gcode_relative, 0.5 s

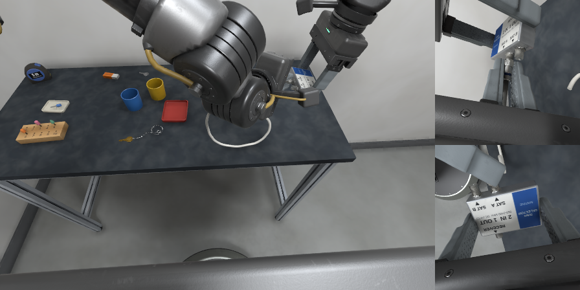R 491 -228 1044, -1 21 -98, 100 0 -1, 74. L 483 -173 1052, 66 -63 -40, -34 22 -91, 10. Camera 122 -4 1343, 57 -3 -82, -6 -100 0

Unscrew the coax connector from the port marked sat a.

T1 G91 G1 X0.0 Y0.0 Z0.0 A0.0 B0.0 C0.0 S64.6
T2 G91 G1 X0.7 Y-0.2 Z-0.3 A2.0 B27.1 C7.1 S0.0
